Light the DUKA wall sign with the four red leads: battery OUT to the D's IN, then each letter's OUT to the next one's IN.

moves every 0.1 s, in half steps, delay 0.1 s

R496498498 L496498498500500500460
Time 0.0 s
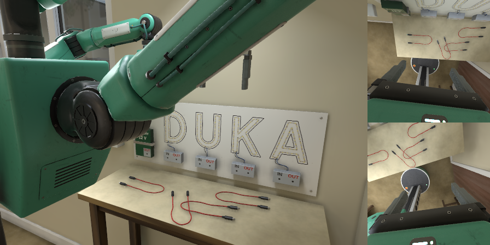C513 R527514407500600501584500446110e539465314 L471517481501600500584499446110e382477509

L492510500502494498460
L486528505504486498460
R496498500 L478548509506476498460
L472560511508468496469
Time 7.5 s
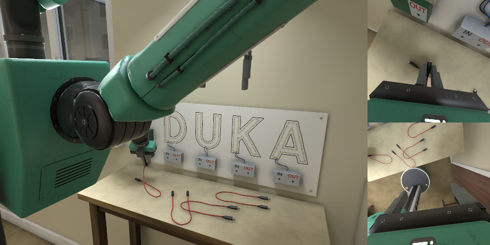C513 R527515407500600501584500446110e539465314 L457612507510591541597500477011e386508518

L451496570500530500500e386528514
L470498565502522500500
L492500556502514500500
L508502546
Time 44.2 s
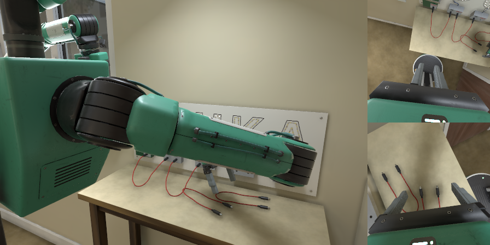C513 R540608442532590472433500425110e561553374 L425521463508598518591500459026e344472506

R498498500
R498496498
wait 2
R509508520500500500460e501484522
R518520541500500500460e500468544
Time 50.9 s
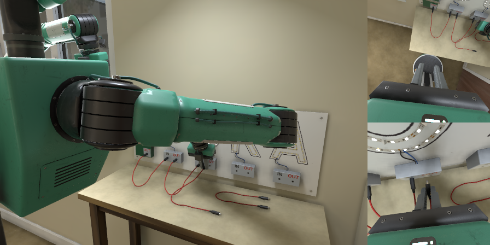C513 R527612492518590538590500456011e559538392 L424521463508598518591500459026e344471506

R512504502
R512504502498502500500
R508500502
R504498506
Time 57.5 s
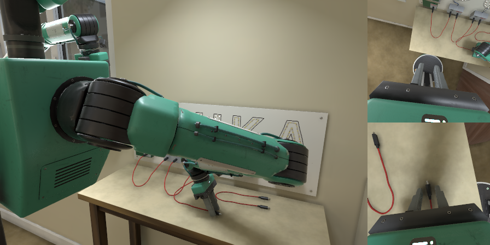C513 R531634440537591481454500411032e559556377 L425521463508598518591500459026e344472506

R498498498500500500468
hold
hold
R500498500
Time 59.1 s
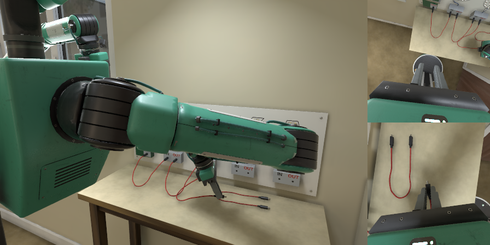C513 R537620447541591496491500400011e563546374 L425521463508598518591500459026e344472506

R515490523500462498500
R515490521500464500500
R515490521500464500500
R517488521502464500500
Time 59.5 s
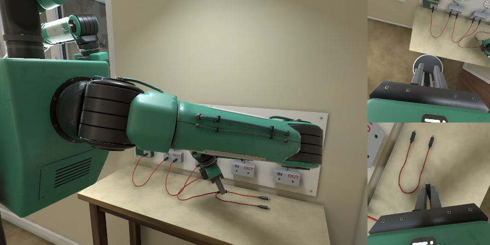C513 R541618452541591508520500402011e564542372 L425521463508598518591500459026e344472506

R515490521500464500500
R513490522500462500500
R513490522500464500500e506480490
R515490521500464500500
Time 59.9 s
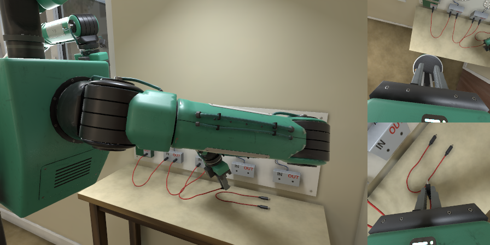C513 R544616457537591519546500411011e565539369 L425521463508598518591500459026e344472506

R515488521500464500500
R513490522500464500500
R511490522500462500500
R511490522502462500500
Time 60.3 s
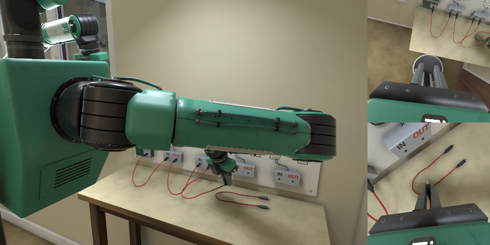C513 R547615462531591529569500428011e566536366 L425521463508598518591500459026e344472506

R513490522502464500500
R513490522500466500500
R515490525500466500500
R517492533500474500500
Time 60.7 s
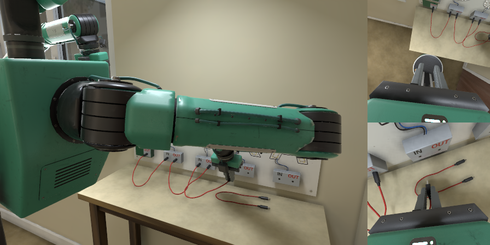C513 R550613467523591536584500446011e567534365 L425521463508598518591500459026e344472506

R520496541500484500500
R518500543500490500500
R515502535
R509500520
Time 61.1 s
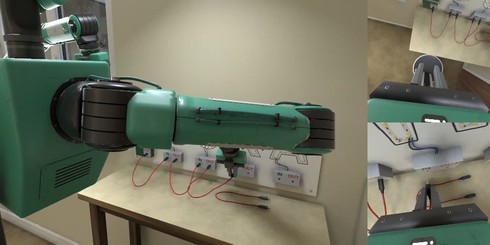C513 R555613477518591538590500456011e566534370 L425521463508598518591500459026e344472506

hold
hold
hold
hold
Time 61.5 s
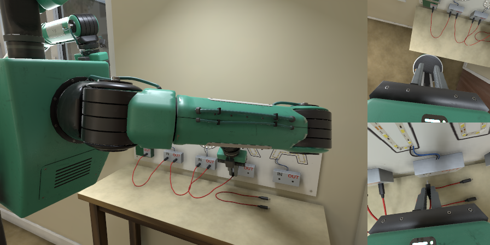C513 R556613477518591538590500456011e566534371 L425521463508598518591500459026e344472506

hold
R506498504e498494512
R512496508
R510494510
R504496508
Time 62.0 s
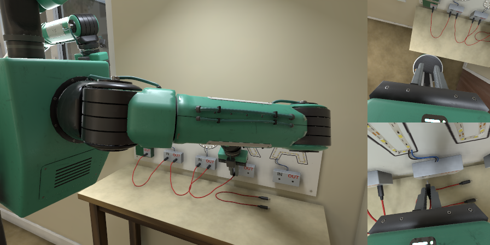C513 R557613478518591538590500456011e566533372 L425521463508598518591500459026e344472506

R504496510
R505496514
R507496518
R509496522
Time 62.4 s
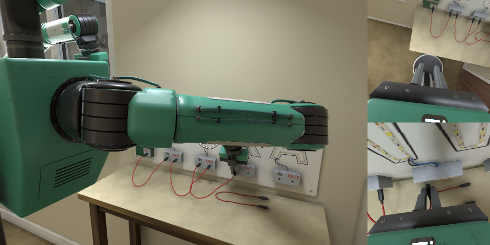C513 R559613480518591537590500456011e565533374 L424521462508598518591500459026e344472506

R511498524
R509498520
R511498520
R509498518
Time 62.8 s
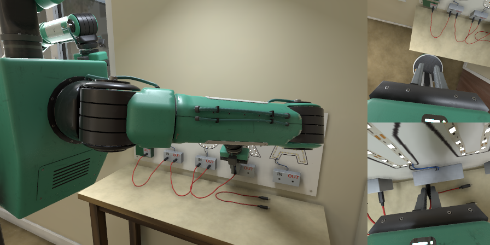C513 R559613482518592536590500456011e565533376 L424521462508598518591500459026e344472507

R504498510
R502498504
R500500502
hold
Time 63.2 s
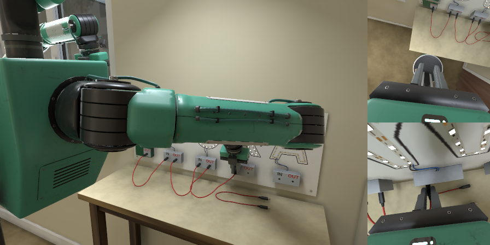C513 R559613482518591537590500456011e565533376 L425521463508598518591500459026e344472507

hold
R498498502
R498500500
hold
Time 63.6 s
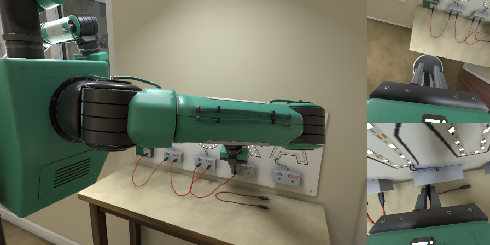C513 R559613482518591537590500456011e565533375 L425521463508598518591500460026e344472507

hold
R498500498500500500515
hold
hold
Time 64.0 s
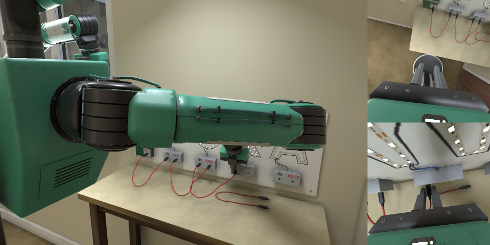C513 R559613482518591538590500456026e565533375 L425521463508598518591500459026e344472506

hold
R496492496
R491476484
R487458470500504500500
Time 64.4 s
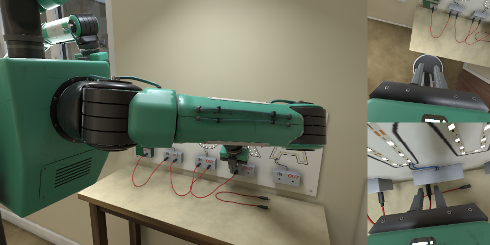C513 R559613481518591538590500456026e565533374 L425521463508598518591500459026e344472506

R492458456500514498500
R500470450500526498500
R508488456500532500500
R513500464500534500500
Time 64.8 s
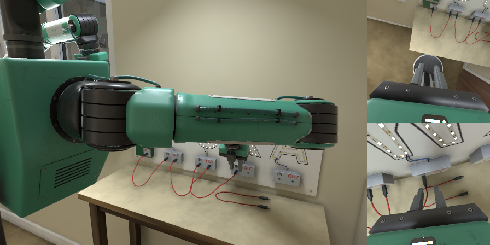C513 R558605473523590536585500447026e567530367 L425521463508598518591500459026e344472506

R515508465500536500500
R515508465500536500500
R515506465500536500500
R515506467500536500500
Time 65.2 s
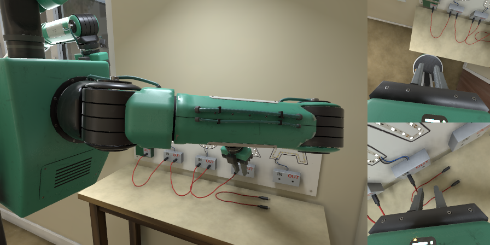C513 R561606466531591529567500426026e567531364 L425521463508598518591500459026e344472506

R515506469500536500500
R517506471500536498506
R519506473500536498500e500498504
R519506475500536500500
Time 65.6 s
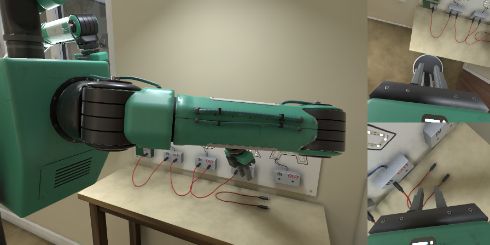C513 R565608459538591519545500411032e567532362 L425521463508598518591500459026e344472506

R519504477500536500500
R519506479500536500500
R521506481500534500500
R521506483500534500500
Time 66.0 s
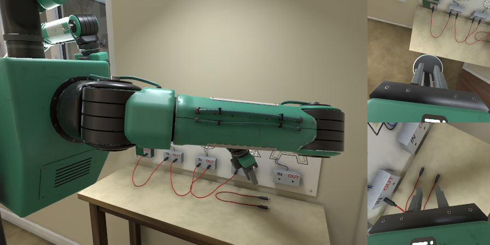C513 R570610454542591508519500402032e567533363 L425521463508598518591500459026e344472506

R521506485500536500500
R522506487500536500500
R522506487500536498500
R522510487500534498500
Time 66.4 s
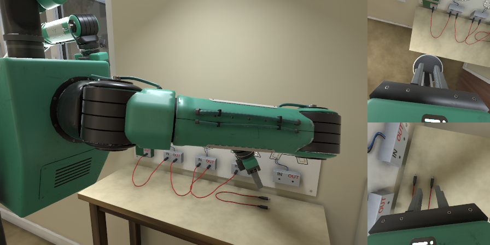C513 R575612451542591497492500400032e566534365 L425521463508598518591500459026e344472506

R518528487500532500500
R514548489500526500500
R508552496500516500500
R502544498
